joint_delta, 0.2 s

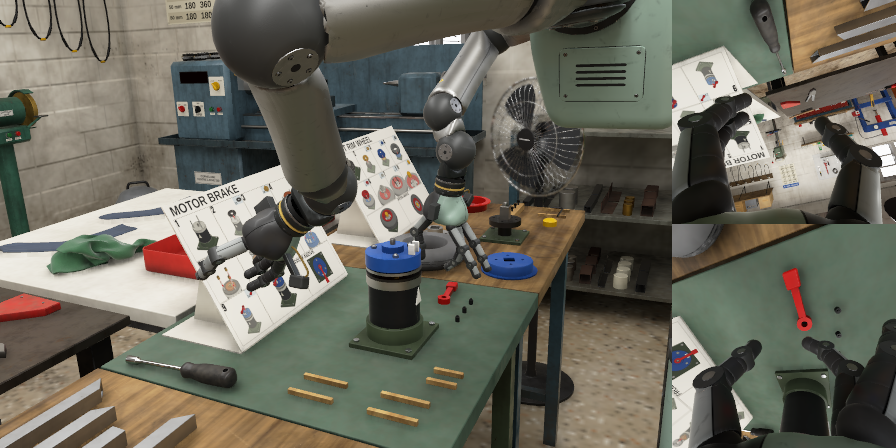R joints 81 42 -123 122 -56 -36 -7, 382 -197 92, 18 -1 -98, -97 17 -18, 47, tips 0 -36 145, 23 103 129, 0 29 147, -23 102 130. L joints 82 61 -128 123 5 -61 -7, 553 263 202, 78 5 -63, 19 93 30, 77, tips 0 46 145, 23 -44 147, 0 -49 147, -23 -78 145. Torso joints 904. Base. Camera -50 987 543, 47 -84 -28, -88 -48 -5

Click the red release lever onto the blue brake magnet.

R488479496465508562413493t500501500i500500501m500499500r500501499 L501499492500520500488501t500500500i500500500m500500500r500500500
